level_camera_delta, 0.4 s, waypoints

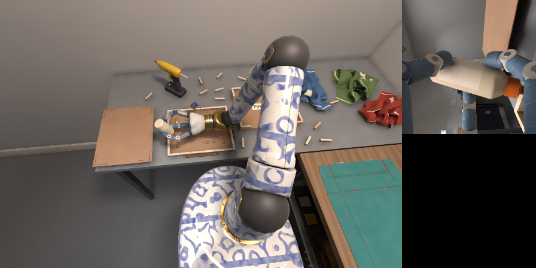R -133 610 382, -99 6 -9, 9 87 -49, 46, tips 0 -31 146, 25 15 145, -28 17 146. Base. Head -6 60. Camera 703, 0 87 50, 100 0 0

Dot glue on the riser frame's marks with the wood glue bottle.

R502512486501499500485t500501499i496501499m507496498 B500499500
